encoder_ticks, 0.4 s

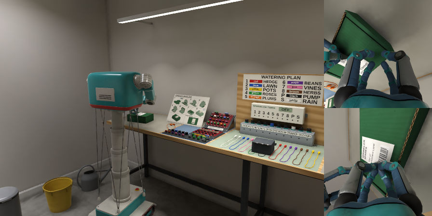R joints 57 -6 -80 79 9 -97 -47, 418 92 947, 70 -8 -71, -53 61 -59, 0, tips 0 -7 120, 6 0 120, 0 6 120, -6 0 119. L joints 61 35 -63 82 -110 87 140, 499 162 966, 0 -1 -100, 10 100 -1, 26, tips 0 20 123, 19 0 123, 0 -19 123, -20 0 123. Torso joints 585. Base. Camera -1503 -1261 1454, 86 47 -20, 48 -88 -2
2699,1978,1135,2951,2154,948,1512,0,0,-7,120,6,0,120,0,6,120,-6,0,119,2743,2442,1334,2981,791,3036,3640,26,0,20,123,19,0,123,0,-19,123,-20,0,123,585,0,0,2048

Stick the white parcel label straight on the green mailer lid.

2699,1978,1135,2951,2154,949,1512,0,1,3,114,-14,0,103,2,-20,97,14,0,103,2746,2431,1331,2975,788,3037,3646,26,0,19,123,20,0,123,0,-19,123,-20,0,123,585,0,0,2048
